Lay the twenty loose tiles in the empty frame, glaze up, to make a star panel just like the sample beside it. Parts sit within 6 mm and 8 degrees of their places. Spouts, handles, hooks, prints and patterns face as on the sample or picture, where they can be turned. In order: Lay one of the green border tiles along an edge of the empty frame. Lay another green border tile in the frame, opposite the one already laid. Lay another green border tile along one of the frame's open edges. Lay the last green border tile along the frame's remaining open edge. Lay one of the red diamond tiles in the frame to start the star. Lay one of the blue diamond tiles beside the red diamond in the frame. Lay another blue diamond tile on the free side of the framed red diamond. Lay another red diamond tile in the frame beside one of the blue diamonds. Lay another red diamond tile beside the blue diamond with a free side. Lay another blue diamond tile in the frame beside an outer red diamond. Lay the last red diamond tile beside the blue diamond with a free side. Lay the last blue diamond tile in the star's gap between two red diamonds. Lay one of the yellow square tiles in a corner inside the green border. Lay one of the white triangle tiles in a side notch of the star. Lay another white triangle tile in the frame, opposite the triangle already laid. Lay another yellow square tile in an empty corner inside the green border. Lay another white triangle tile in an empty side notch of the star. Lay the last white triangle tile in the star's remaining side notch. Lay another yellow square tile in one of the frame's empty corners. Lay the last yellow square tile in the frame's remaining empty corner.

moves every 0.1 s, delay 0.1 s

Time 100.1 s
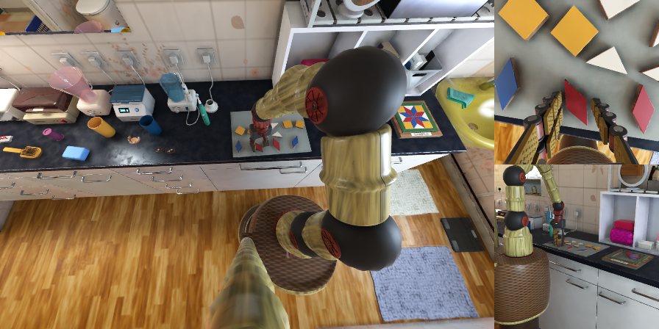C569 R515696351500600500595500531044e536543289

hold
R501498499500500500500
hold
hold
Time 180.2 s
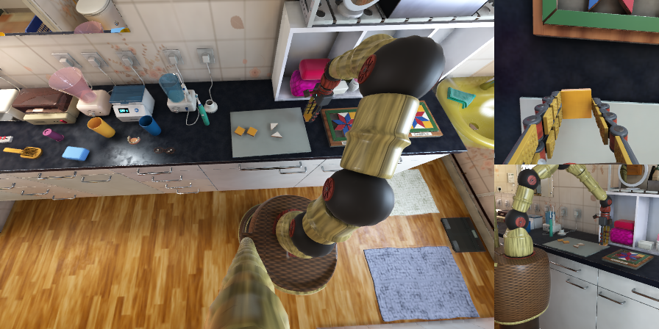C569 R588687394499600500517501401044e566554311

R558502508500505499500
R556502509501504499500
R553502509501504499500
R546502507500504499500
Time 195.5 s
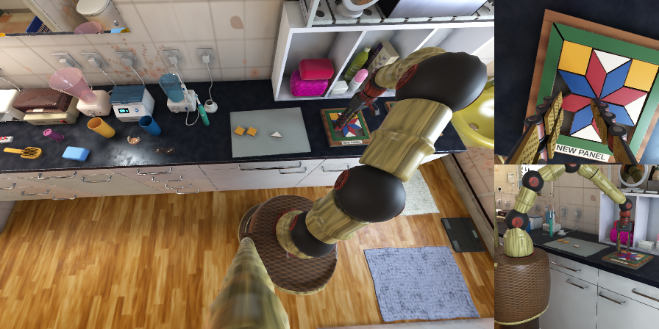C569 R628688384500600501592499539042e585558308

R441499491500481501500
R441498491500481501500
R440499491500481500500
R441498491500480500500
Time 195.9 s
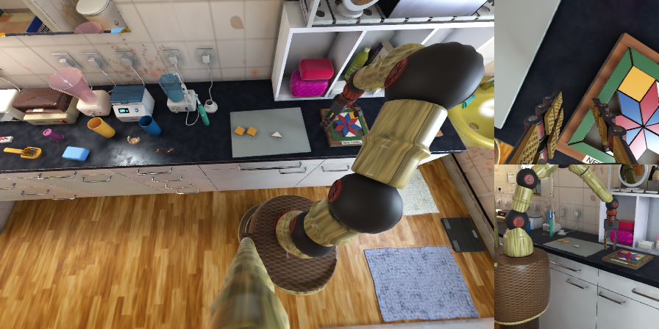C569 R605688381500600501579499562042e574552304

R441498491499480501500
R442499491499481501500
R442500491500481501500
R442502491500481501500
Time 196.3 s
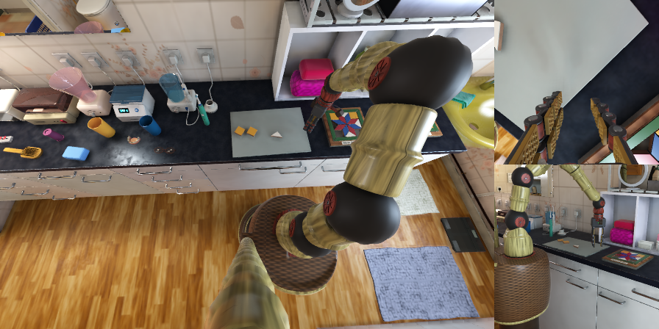C569 R581688378500600500559499581042e563548301

R442502491500481501500
R444504491500482501500
R447504492500482501500
R454504493500484501500
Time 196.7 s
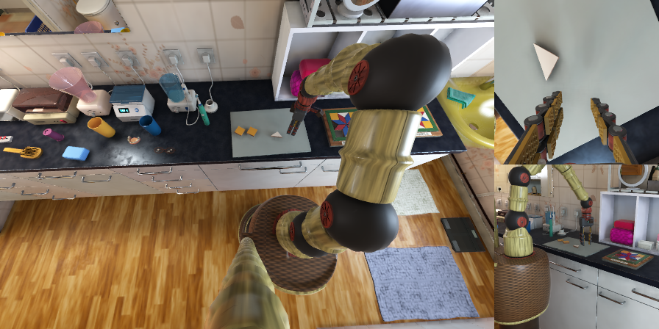C569 R558689374501600501536499593042e553546299

R463503495500488501500
R476502496500492501500
R487501497500495501500
R496500498
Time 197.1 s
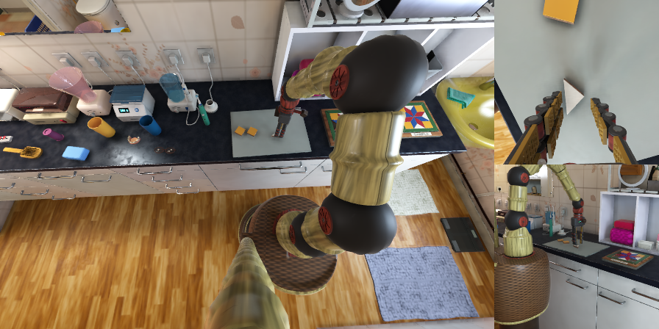C569 R543691372501600501519499598042e547546298

hold
hold
hold
hold
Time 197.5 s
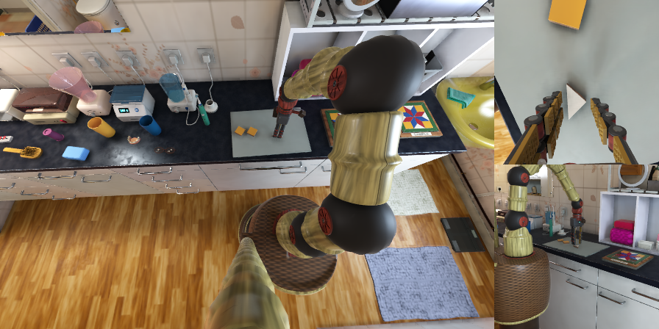C569 R541692372500600501517499599042e546546298

R502499499
R503499499
hold
hold
hold
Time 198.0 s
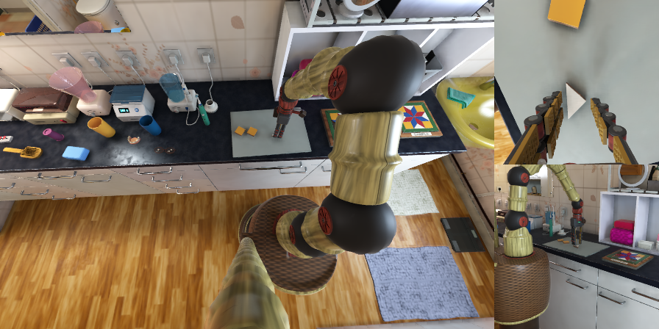C569 R542692372500600501517499599042e547546299

R501501499
R501504499
R501506499
R500506499
R500504499
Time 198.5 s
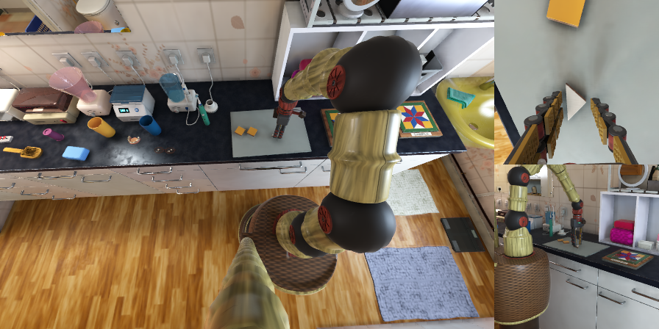C569 R542694372500600501517499599042e547547300

R501502499
R501500499
hold
hold
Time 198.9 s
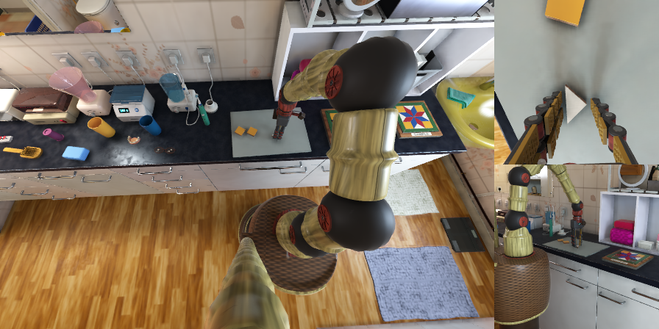C569 R542695372500600501517499599042e547548301

R501498499500500501484
hold
hold
hold
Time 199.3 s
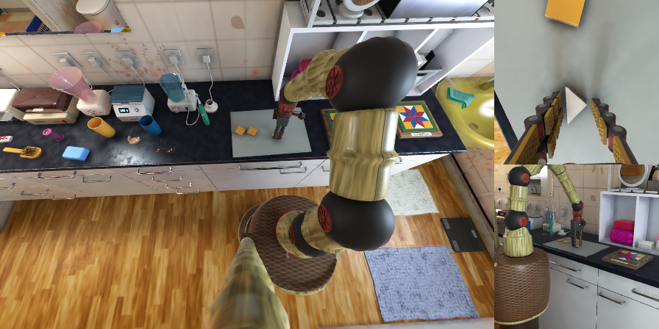C569 R542695372499600501517500599042e547548301

hold
hold
hold
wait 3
R501493499
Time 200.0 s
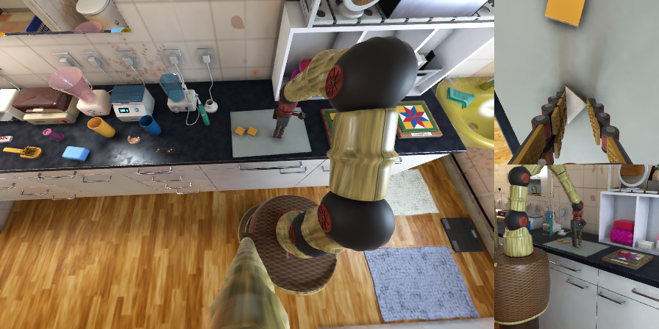C569 R542695372499600501517500599030e547548301

R502488499
R506483500500503500500
R513482500500506500500
R523484503500510500500
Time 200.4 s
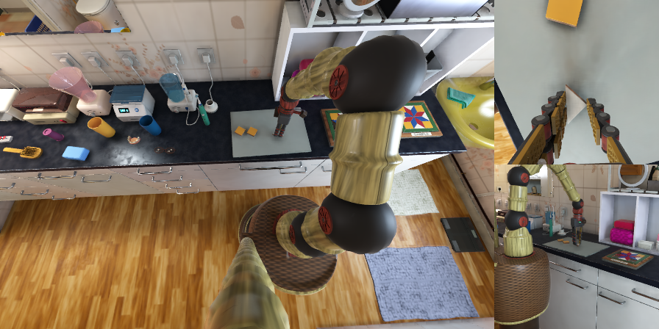C569 R543691372499600501520499598030e547546299

R532487504500514500500
R539491506500517500500
R541494506500519499500
R542497506500519499500
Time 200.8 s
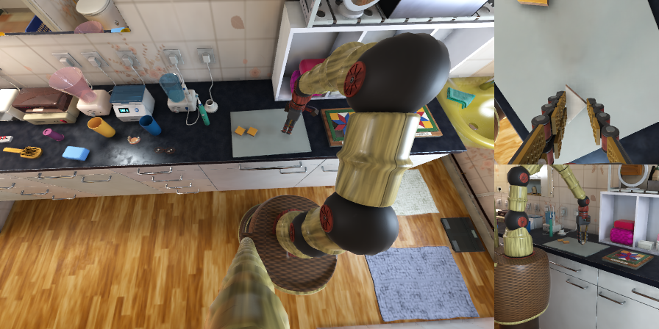C569 R556687374499600501539500592030e552545297

R542498506500519499500
R542499506500519500500
R543498506500519500500
R543498506500519499500
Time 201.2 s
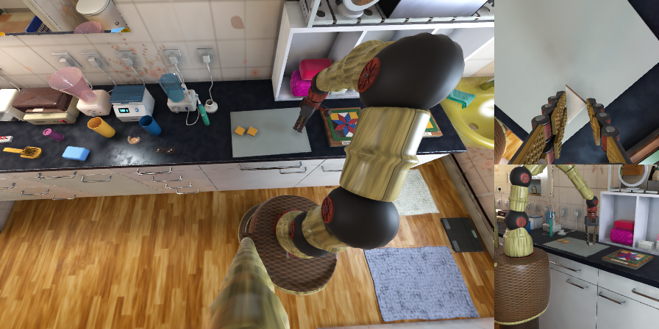C569 R572687377499600501562500579030e559546300

R543498506500519499500
R542498506500519499500
R542499506500519499500
R541499506500519499500
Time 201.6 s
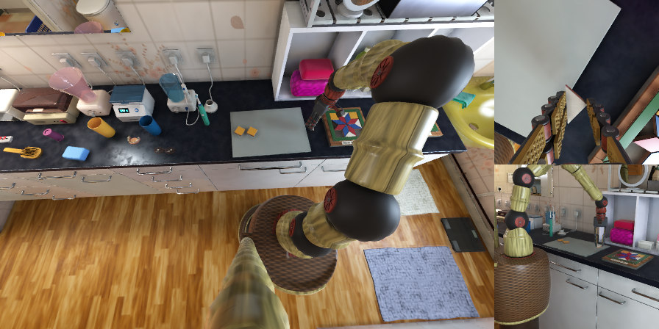C569 R589687380499600500580501560030e566549302

R541500506500520499500
R542500506501520499500
R542501506501519499500
R540502506500518500500
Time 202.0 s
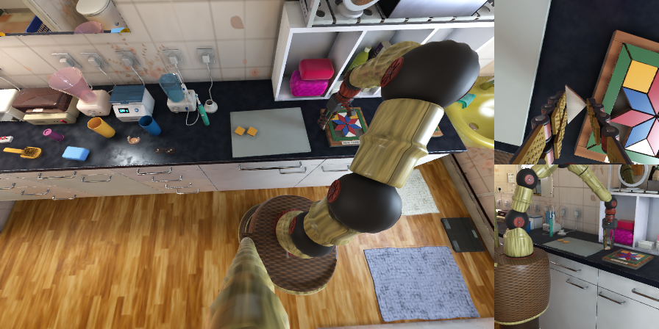C569 R606687383499600501593500535030e574552305

R538503506500518500500
R533503505500515499500
R526502503500512499500
R516500501500508499500
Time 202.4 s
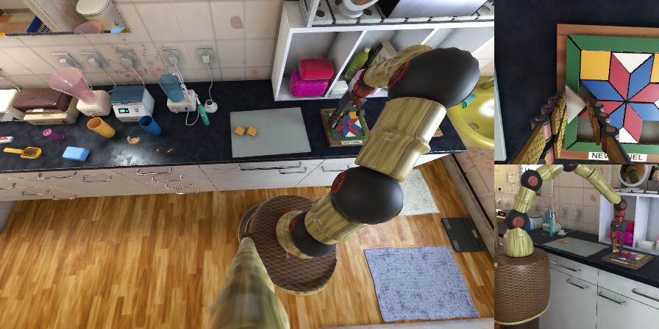C569 R620689386499600500599501513030e581557309

R509499501501505499500
hold
hold
R499499499500500500500
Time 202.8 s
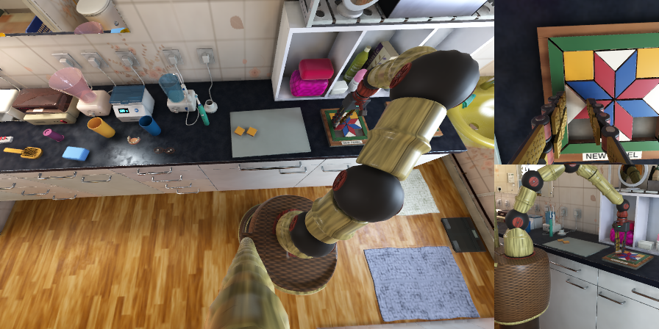C569 R624690386500600501600500507030e584558310

hold
R499498499
hold
hold
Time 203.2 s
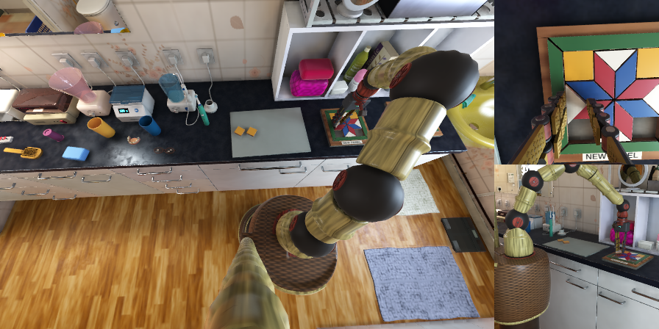C569 R624690386500600501600500507030e584559310

R497497499
R496497499
hold
hold
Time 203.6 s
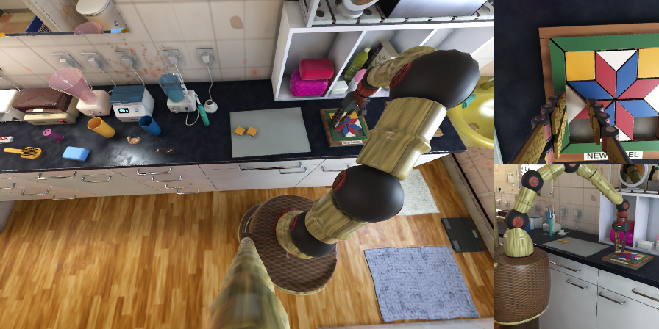C569 R623689386500600501600500507030e584558310

hold
R500499499
R500500498
R500502498
R499503498
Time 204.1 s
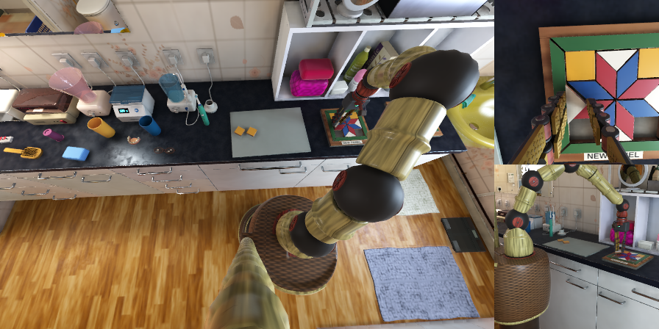C569 R624690386500600501600500507030e584558310

R499503499
R499503499
R499503499
R499503499500500500500
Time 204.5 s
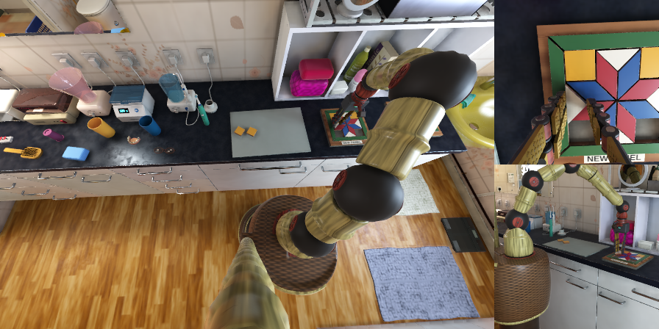C569 R624692386500600501600500507030e584559310

R499501499
hold
R499498499
hold
hold
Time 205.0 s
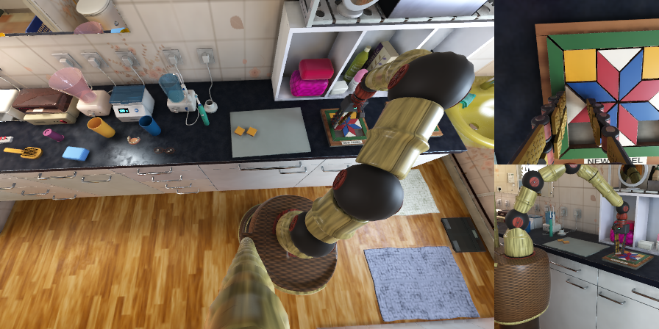C569 R624693386500600501600500507030e584560311

hold
hold
R499499499
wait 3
R499498499500500500510
R499498499500500500504
hold
hold
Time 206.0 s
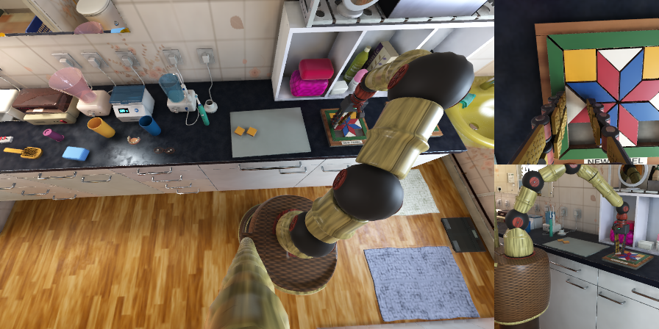C569 R624693386499600501600500507030e585560311

hold
hold
hold
hold
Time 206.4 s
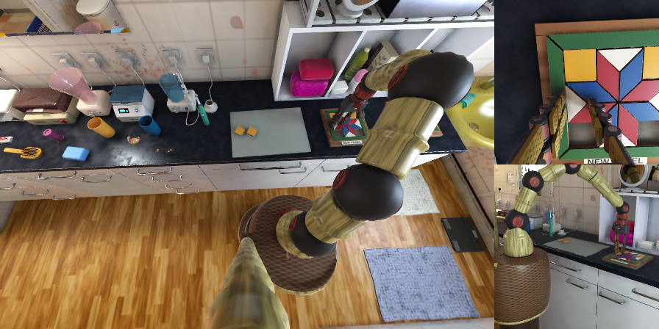C569 R624693386499600501600500507034e585560311

R499495499
R498492499500500500523
R492489499500498500500
R483488498500497500500
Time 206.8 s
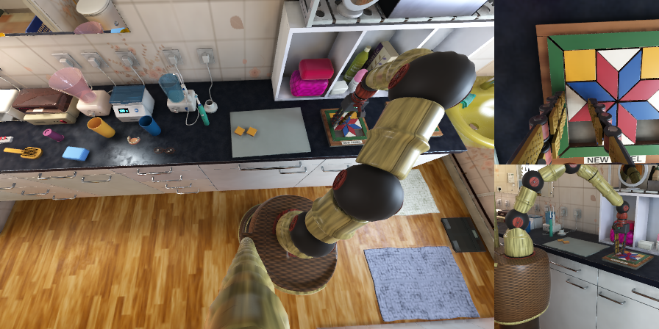C569 R623692386499600501600501507034e584560311

R469489497500494500500
R457491496500492500500
R447494496500489500500
R444496496500488500500
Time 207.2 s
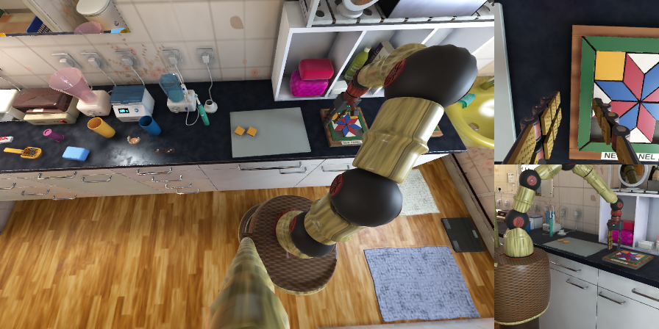C569 R610688385500600501599500516053e578555308

R443498495500488500500
R443499495500489501500
R443498495500489501500
R443498495500488501500
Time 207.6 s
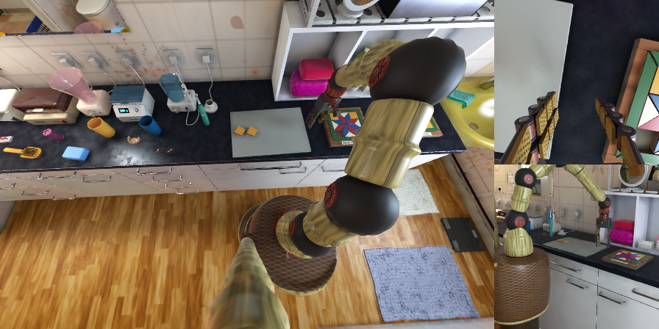C569 R588688384500600501595500532057e568551306

R443498495500488501500
R444498496500488501500
R444499496500489501500
R444499496500489501500
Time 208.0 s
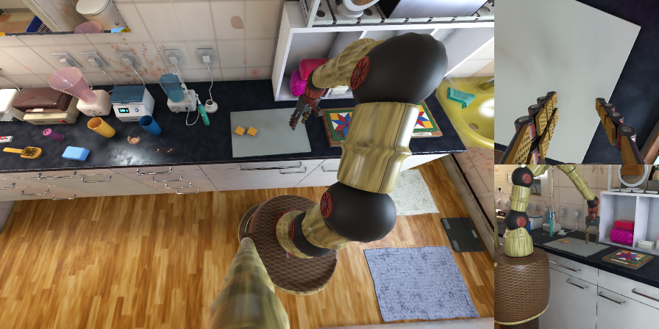C569 R565688382500600501588500547057e558548304

R444498495500488501500
R444498495500488501500
R444498495500488501500
R445499496500489501500
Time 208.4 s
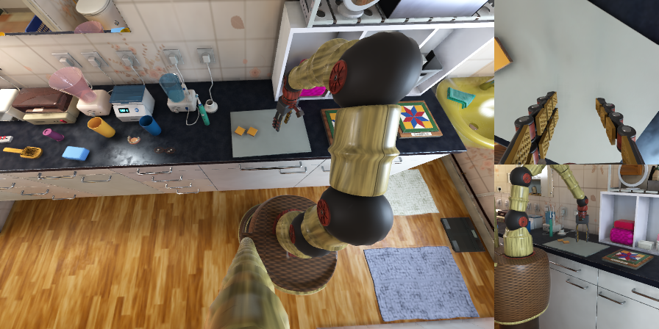C569 R543688380500600500579500561057e548547302

R445499496500489501500
R444500496500488501500
R444501496500488501500
R445502496500488501500
